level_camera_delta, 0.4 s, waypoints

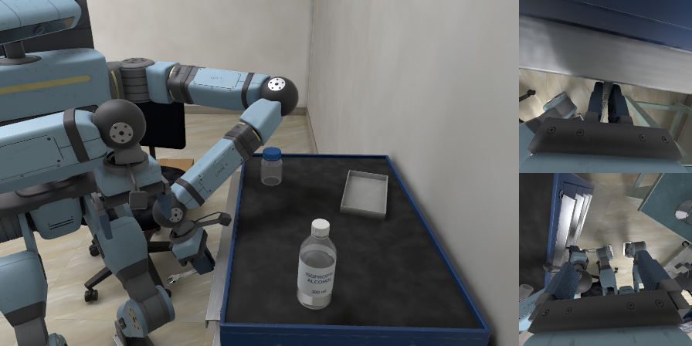R -212 399 566, 0 100 0, -82 0 -57, 94. L -129 664 743, 41 91 -1, -3 0 -100, 13. Camera 742, 0 48 88, 100 0 0

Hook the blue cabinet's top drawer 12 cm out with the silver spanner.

R500500500 L498486500500500519487
